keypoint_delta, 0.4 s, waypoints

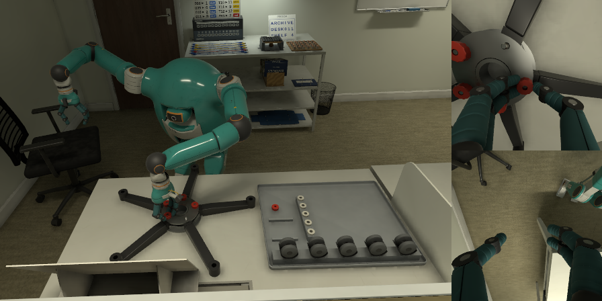R -728 680 1271, 0 100 -1, 100 0 4, 67, tips 0 -43 145, 12 41 147, -12 42 147. L -239 811 783, -1 100 1, -56 0 -83, 17, tips 0 17 145, 12 -18 146, -12 -17 146. Base. Camera 872, -2 56 83, 100 3 0

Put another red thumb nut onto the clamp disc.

R500500500496500499505500500t500500500i500500500m500500500 L497503502503500528506500472t500476488i500520492m500522491 B500500500
